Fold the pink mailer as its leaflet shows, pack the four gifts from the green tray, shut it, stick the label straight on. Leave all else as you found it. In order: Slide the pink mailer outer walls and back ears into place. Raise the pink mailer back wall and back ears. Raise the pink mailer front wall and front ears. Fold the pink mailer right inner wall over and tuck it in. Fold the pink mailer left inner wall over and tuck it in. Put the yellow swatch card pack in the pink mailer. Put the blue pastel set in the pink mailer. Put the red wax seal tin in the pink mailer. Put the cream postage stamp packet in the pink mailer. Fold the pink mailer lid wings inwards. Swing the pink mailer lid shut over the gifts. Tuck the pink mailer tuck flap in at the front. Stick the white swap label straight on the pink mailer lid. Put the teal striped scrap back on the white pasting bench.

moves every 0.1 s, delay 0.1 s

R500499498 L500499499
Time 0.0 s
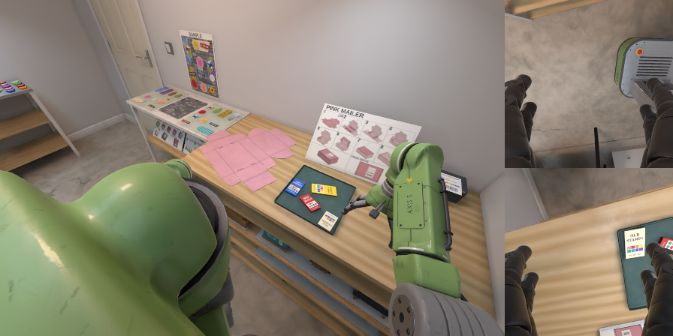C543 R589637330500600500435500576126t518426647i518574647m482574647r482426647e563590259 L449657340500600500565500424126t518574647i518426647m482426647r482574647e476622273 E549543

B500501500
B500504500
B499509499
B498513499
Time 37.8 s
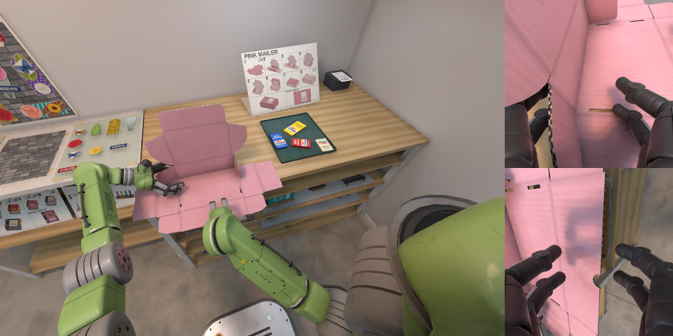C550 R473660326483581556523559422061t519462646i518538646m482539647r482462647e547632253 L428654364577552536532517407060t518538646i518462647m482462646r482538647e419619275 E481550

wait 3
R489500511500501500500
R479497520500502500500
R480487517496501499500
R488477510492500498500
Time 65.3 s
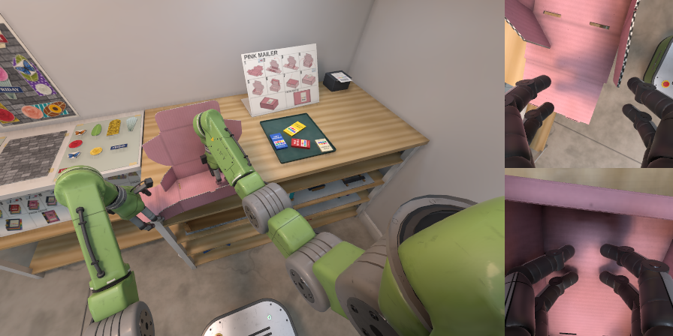C550 R467659371500600500550500414028t518477647i518521646m482520646r482478646e508610308 L416648330510595530560518422088t518552647i518448647m482448647r482551647e437624249 E481550

Rt500505498i500492498m500492498r500508498 L502503536498508498500
Rt500509497i500486496m500487496r500513496 L513505528499512498500
Rt500507498i500487497r500512497 L524507522499515499500
Ri500493499m500495499r500506499 L529505517498513500500
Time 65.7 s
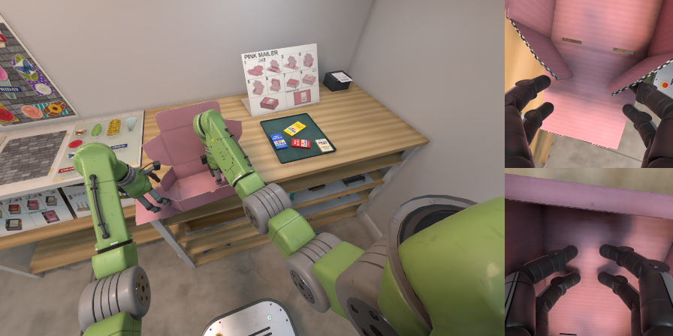C550 R467659371500600500550500414018t518482645i518517645m482515644r482484645e509610308 L418650344517596523551511415089t518553646i518448646m482448647r482551647e433618264 E481550

Rt500494503i500510503m500510503r500490503 L531501514498509500500
Rt500492504 L533499514498505499500
Rt500490504i500513504m500512504r500487504 L534499514e510498512
Rt500489504i500513504m500512504r500488504 L533500513499500499500e511500510
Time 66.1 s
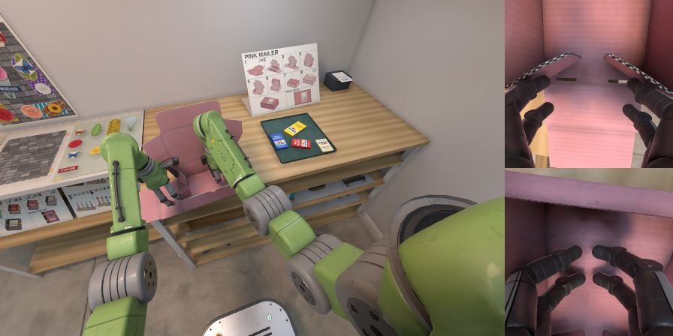C550 R467660371499600502550502414012t518485644i518513644m482513644r482486644e509611306 L431651350521596517538508408087t518551647i518448646m482448647r482551647e437616270 E481550

Rt500489504i500512504m500512504r500488504 L529501512e510499508
Rt500488504i500513504m500512504r500488504 L511499505t501501500e504499503
Rt500489503i500512503m500511503r500489503 L490500496t501502500i500499500e496502496
Rt500489503i500512503m500511503r500489503 L475500490500500502500e492503492
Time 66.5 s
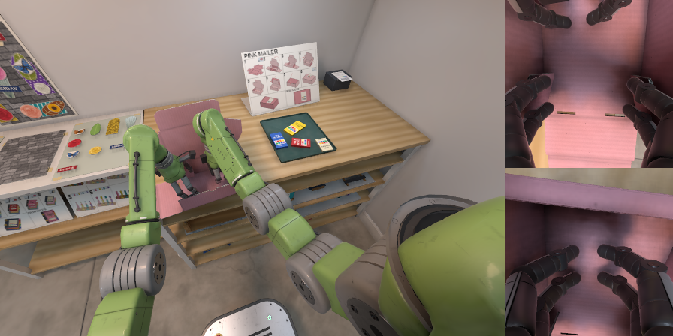C550 R467658371499600501550501414019t518482646i518518645m482518645r482482646e508610307 L441650355521596516538507408087t518551647i518449647m482448647r482551647e440614273 E481550

Rm500511503 L469500487500499504500e491503491
Rt500490502i500511503r500490502 L466499485501496505500t499501500i500498500e493505487
L465500483502493507500e494508484
Rm500510503e500504500 L460499473504487509500i500499500e497516474
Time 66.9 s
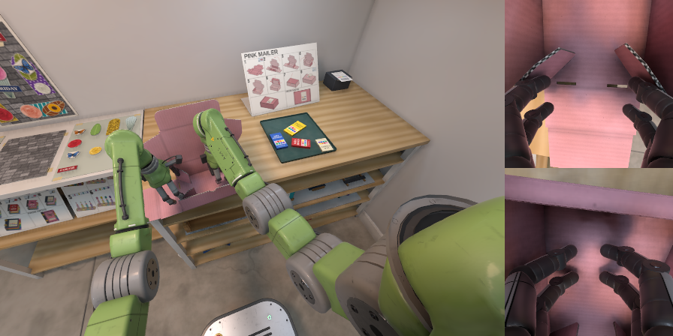C550 R467658371499600501550501414025t518480647i518521646m482520646r482479647e509610307 L431650350518597517539509408088t519552647i518448647m482448647r482551647e437616269 E481550

L455499461506482511500t500499500i500501500
Rr500494502 L458506450508480512500i500501500
Rm500510503r500495502 L465514445510480511500
Ri500509503 L471521452511482507500
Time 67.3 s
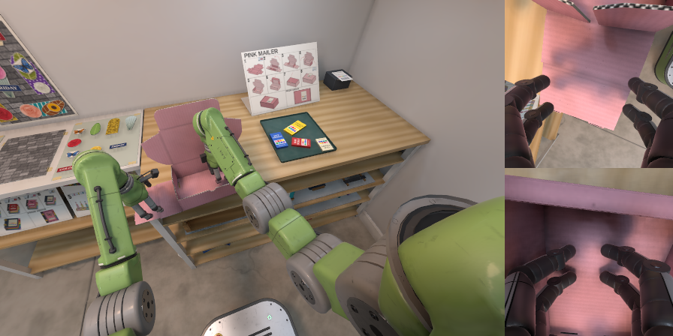C550 R467657371499600501550501414027t518478647i518522646m482521646r482476647e509609307 L412648337500596527555522420089t518552647i518447647m482448647r482551647e437624253 E481550

Rr500496502 L474524466511486504500
Rt500494501 L482518482507492502500
Rr500497501 L493508494
Rr500498501
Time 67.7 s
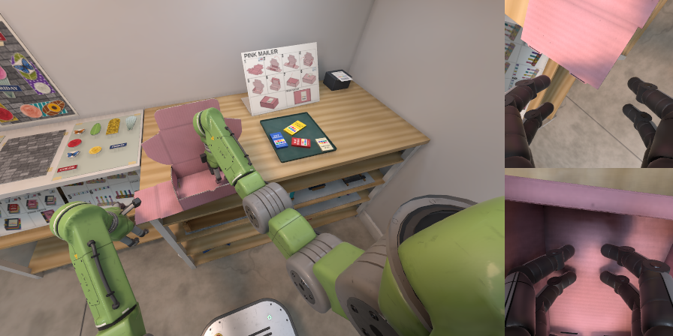C550 R467657371499600501550501414029t518477647i518522646m482521647r482476647e509609308 L399657319484590540570540440088t518552647i518448647m482448647r482552647e443635234 E481550

Rt500495501
Rt500496500r500499501 L501500501500500500500
Ri500508503
Rt500497500r500500501 L498502503t500496500i500505500m500504500r500496500
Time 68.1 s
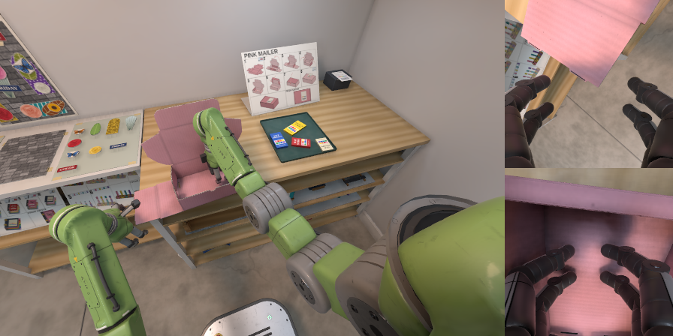C550 R467657371499600501550501414029t518477647i518522646m482521647r482476647e509609308 L398658318483590541570540441088t518552647i518448647m482448647r482552647e443635233 E481550

L493506508t500490500i500510500m500510500r500490500
Rr500501501 L490507513t500489500i500512500m500512500r500488500
Rt500498500r500502500 L491503517501500500500t500492500i500505500m500510500r500495500
Rm500509503 L495494515502500500500t500495500i500505500m500505500r500495500
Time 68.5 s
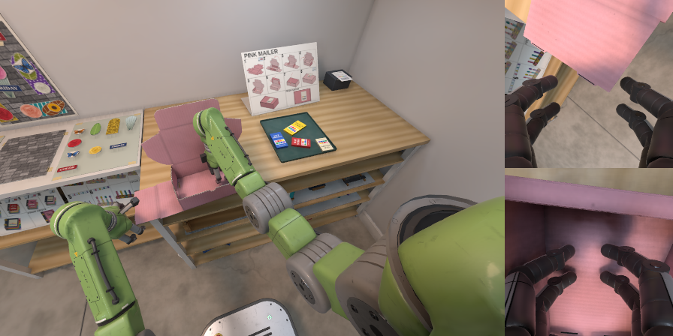C550 R467657371499600501550501413028t518477647i518522647m482521647r482476647e509609308 L396659321483590541570540441071t518543647i518456647m482456647r482543647e442635236 E481550

Rt500498500r500502500 L500481508503501499500t500505500i500504500m500503500r500496500
Ri500507503r500503500 L503472503504501495500t500497499i500515498m500513498r500485498
Rt500498500 L505471503504500487500t500487499i500526495m500525495r500474495
Rr500504500 L508475506503497478500t500483497i500526493m500526493r500474493e484483514
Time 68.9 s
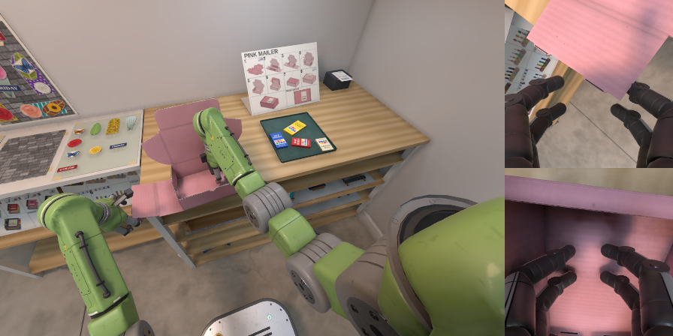C550 R467657371499600501550501413028t518478647i518522647m482521647r482476647e509609308 L396651325489589545572539442058t518542646i518468646m482468646r482532646e439633240 E481550

Rt500499500 L513481510502492468500t500498500i500489502m500489502r500511502
Ri500507503r500504499 L517487515500487463500t500504501
Rr500504499 L523492520496482463500t500506502
Rt500500499 L528495525491478467500t500503501
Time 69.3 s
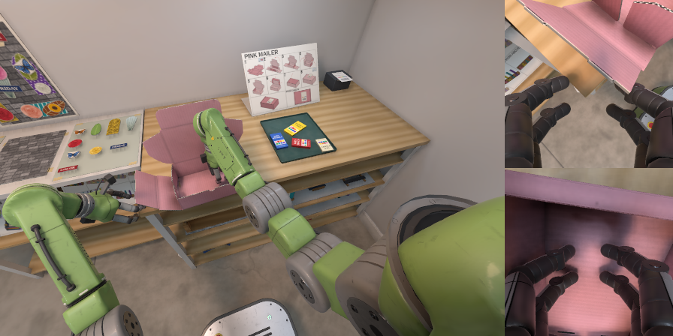C550 R467658371499600501550501413028t518477647i518521647m482520647r482479647e509609308 L403645330523585548589502454056t518538646i518466647m482466647r482533647e433625245 E481550

Rr500500499 L532494527487473473500
Rm500510502r500498500 L533492526485471480500t501501500
Rt500499500 L533490525486471486500
L533489525488473492500e511492511
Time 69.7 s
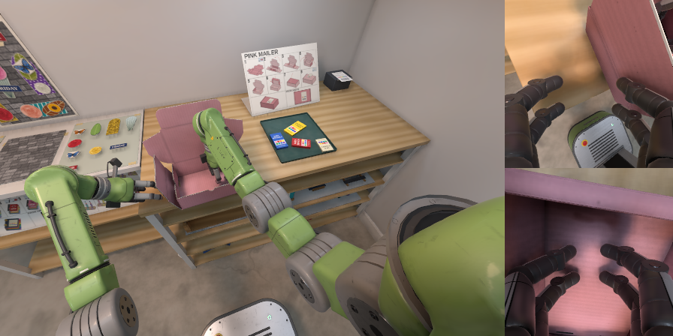C550 R467658371500600500550501413026t518479646i518521647m482520647r482480646e509609308 L416642341536583544593463495061t518539647i518462647m482462647r482538647e431617251 E481550

L531488523493480500500e513496510
Re502506498 L528490522498487507500t500500499e515500509
Rt500500501m500510503 L527495522502491513500t500501500r500507501
L525503521505492517500r500514503
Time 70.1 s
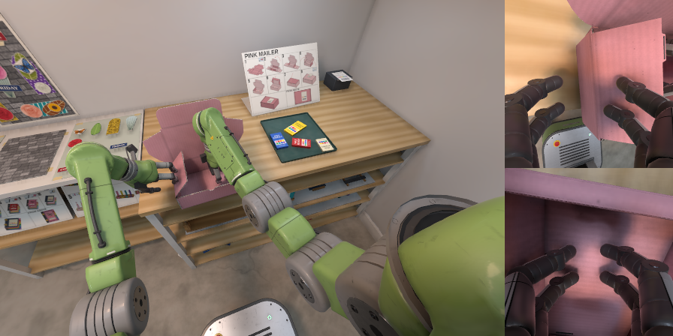C550 R467658371500600501550500413026t518479646i518521647m482521646r482479646e509609308 L428637350522587545591466523061t519539646i518462647m482462647r482526644e437614256 E481550

L521511518506492520500t500499500r500516503
L515516514507491521500r500512501
Ri500507502 L509520509508490522500
Rm500510502 L505518505508491519500
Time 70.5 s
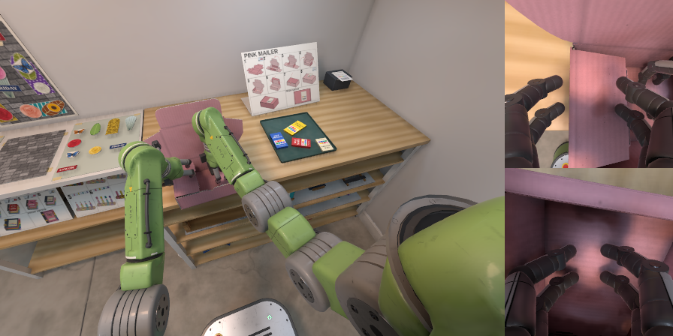C550 R466658371500600500550500414027t518479647i518521647m482521647r482479646e508608308 L434640357495585552594486531061t519538647i518462647m482462647r482541647e445620256 E481550

L502511502505496511500r500499500
Lr500497500
Lr500496500
Lr500494500
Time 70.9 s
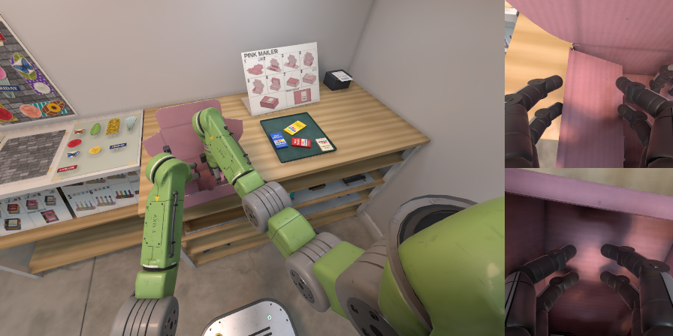C550 R467658371500600501550501414027t518479647i518522646m482521646r482479646e508608308 L435644359477579557593499538060t519538646i518462647m482462647r482545647e449625252 E481550

Ri500506503 Lr500493500
Rm500509503 L500502501501500501500t499497500i500503500m500503500r500500499
Rt500500499 L498505507505501503500t499495500i500505500m500505500r500501500
R503512497 L496508512510503505500t500495500i500505500m500505500r500501500
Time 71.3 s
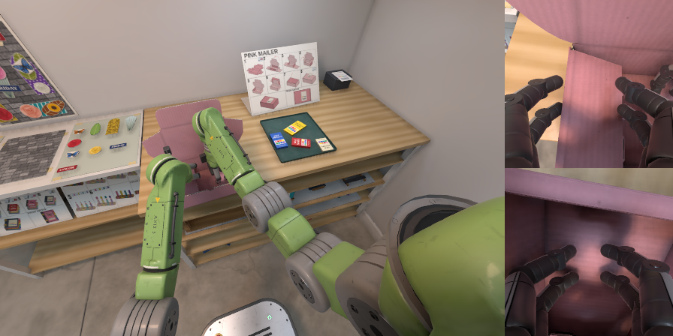C550 R466658371500600501550501414027t518479647i518521647m482521646r482479646e508609307 L435644359477578559593499538057t518536646i518463647m482463647r482545646e449625252 E481550

L496510510511503505500t500495500i500505500m500500499
L496510506510501504500t500495500i500500499m500499500
L496509503507500503500t500495500i500499500
Rt500499501 L497509501505500502500t500495500i500499500
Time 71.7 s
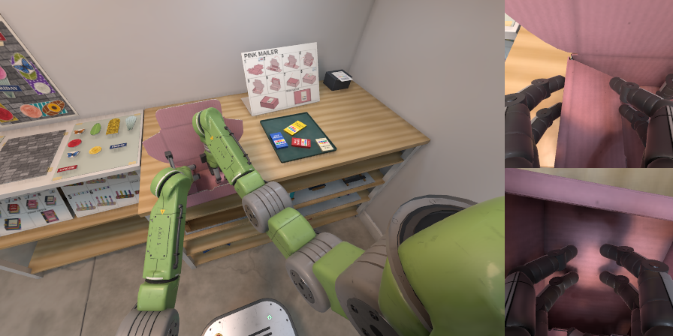C550 R467658371500600500550500414024t518480646i518521646m482521646r482479646e508608308 L433648363474567569594500535048t518530647i518466646m482464647r482547646e449630247 E481550

L497508500t500495500
Rm500510503 L497507499t500495500
Rt500499500 L497506499501500501500t500495500
Ri500507503m500510503 L497505499t500495500
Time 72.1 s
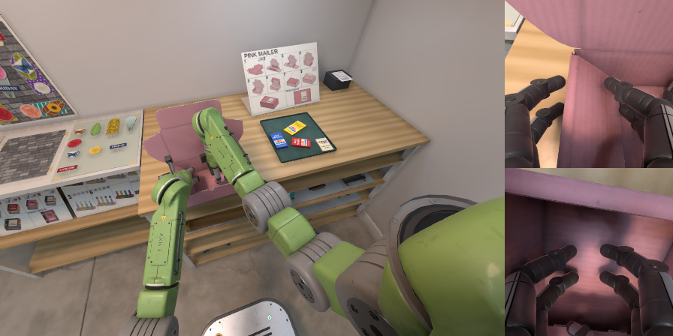C550 R467658371500600500550500414025t518479647i518521647m482521646r482479646e508608308 L432650363474565572594499535043t518524647i518465647m482463647r482547646e448632245 E481550

L497504499t500495500
Ri500508503 L497502500t500499500i500502500m500502500r500498501
L496500499t500490496i500517497m500517497r500482499
L496499499t500480491i500531491m500532491r500467494
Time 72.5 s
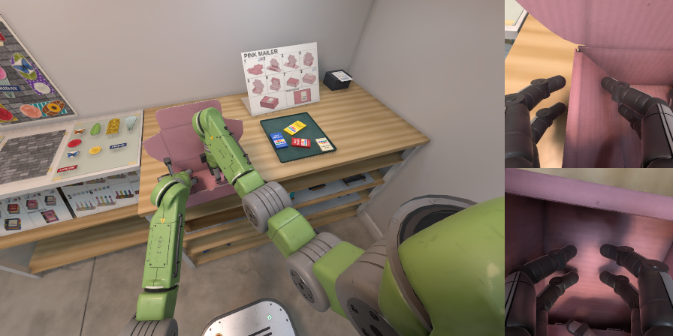C550 R466658371500600500550500414025t518479647i518521647m482521646r482479646e508608308 L430652362473564572594500535040t518521647i518465647m482464647r482546647e448633243 E481550

L496499499t500473487i500537485m500537485r500460489
Rm500511503 L496498499i500525489m500524490r500475493
Rt500498500 L499497499t500477490i500527488m500525489r500479492
L498496499i500526488
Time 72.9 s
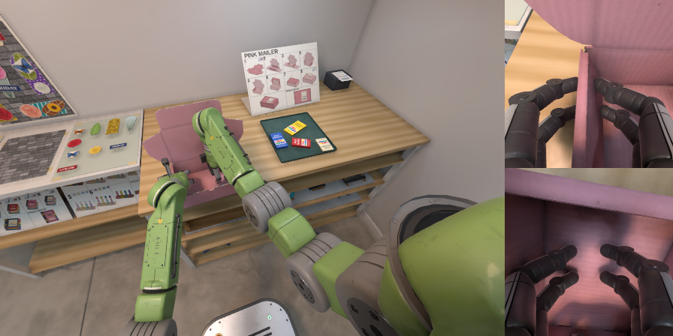C550 R467658371500600500550500414025t518480646i518521647m482521646r482479646e508608307 L429652362473564572594500535011t518511643i518484643m482484642r482520643e448633243 E481550

hold
L498495500t500477488
hold
Li500525487r500486494
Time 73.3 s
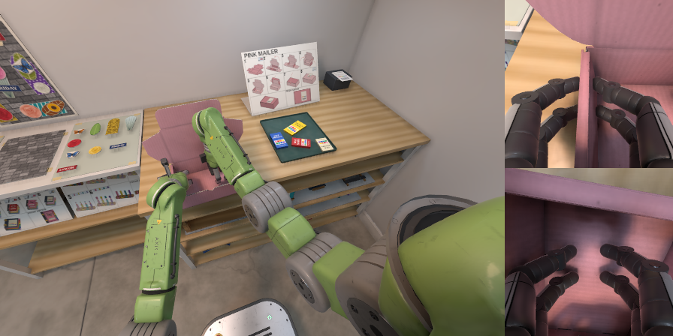C550 R467658371500600500550500414025t518479646i518521647m482521646r482479646e508608307 L428651361473564572594500534007t519509644i518486643m482486643r482513642e448633242 E481550

Lt500479489r500491496
Rt500498501i500508503 Lt500476488i500526486m500524487r500489495
Lt500482492i500520490m500519491r500491496
L501498500t500494497i500507497m500507497r500497498
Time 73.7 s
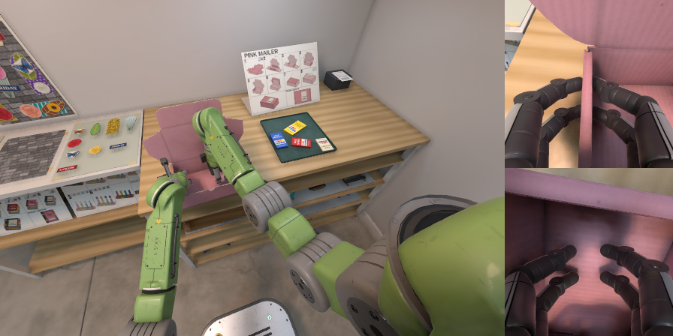C550 R467658371500600500550500413026t518479647i518521647m482521646r482479646e508608307 L428651361473564572594501534003t518507644i518488643m482488643r482508640e448633242 E481550

L500500500t500501499i500500499m500500499r500501500
L500502500t500501499i500499500m500499500r500502500
L501504500t500501499
Rt500498500m500510503 L501507499
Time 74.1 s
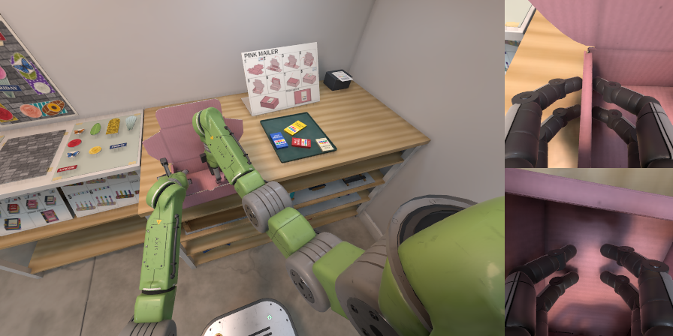C550 R467658371500600500550500414026t518479647i518521647m482521647r482479646e508608308 L428651361473564572594500535008t518510644i518486644m482486643r482510640e448633242 E481550

L501509499
L500509500i500501499m500501499
L500510500t500499500
Rt500499500 L500510500
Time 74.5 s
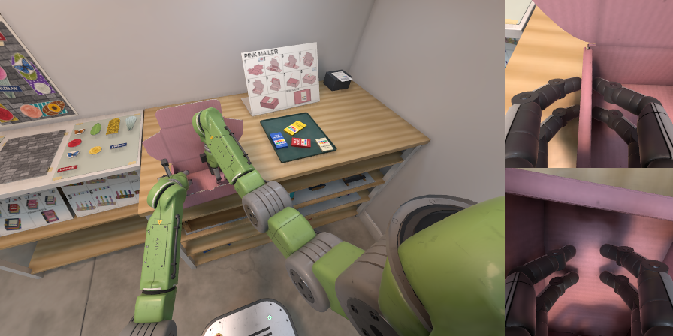C550 R467658371500600500550500414026t518478647i518520647m482521647r482479646e508608308 L428652362473564572594500535009t518510644i518486643m482485643r482510640e448633243 E481550

hold
L500509500t500499499m500502499
Rt500499500i500510502
R502509498t500496500i500513502m500514503r500497500 L500508500t500505502i500493503m500493503r500509506
R502495498t500490500i500520501m500521502r500492500 L500503500t500506503m500493504r500507507
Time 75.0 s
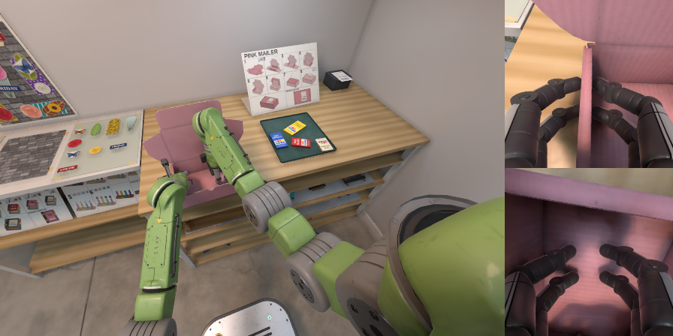C550 R467658371500600500550500414026t518479647i518520646m482520646r482479646e508609308 L428653362474565571594500535009t518510644i518485643m482485643r482511640e448633244 E481550

R503478498t500482499i500527500m500529501r500486500 L500498500i500494503
R504464499t500477499i500521499m500526498r500483500 Lt500499500i500503500m500503500r500499500
R508461496t500475498i500511499m500512498r500482500 L501498498t500493497i500512497m500512496r500491496
R519465491501501501500t500480498m500503499r500485500 Lt500502500i500504500m500504500r500499500
